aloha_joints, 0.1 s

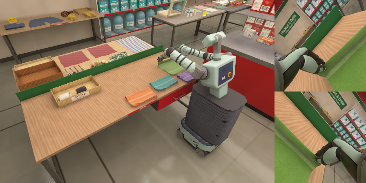R joints 77 33 -38 79 53 -90 73, 728 -113 808, 15 0 -99, 99 0 15, 1, tips 13 31 105, 18 43 106, 4 45 106. L joints 124 42 -121 79 75 -44 100, 729 111 809, 15 0 -99, -99 0 -15, 0, tips 13 -31 105, 18 -44 106, 2 -43 106. Torso joints 112. Base. Camera -550 1367 1814, 62 -45 -64, -58 -81 0
[2.157, 0.732, -2.114, 1.380, 1.312, -0.774, 1.743, 0.00, 0.013, -0.031, 0.105, 0.018, -0.044, 0.106, 0.002, -0.043, 0.106, 1.336, 0.575, -0.657, 1.376, 0.916, -1.565, 1.268, 0.01, 0.013, 0.031, 0.105, 0.018, 0.043, 0.106, 0.004, 0.045, 0.106, 0.112, 0.000, 0.000, 0.000]

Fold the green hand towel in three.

[2.196, 0.793, -2.113, 1.537, 1.145, -0.850, 1.949, 0.00, 0.017, -0.065, 0.087, 0.015, -0.020, 0.093, 0.004, -0.032, 0.099, 1.288, 0.611, -0.642, 1.532, 0.879, -1.616, 1.346, 0.00, 0.017, 0.066, 0.086, 0.015, 0.020, 0.093, 0.004, 0.032, 0.099, 0.112, 0.000, 0.000, 0.000]
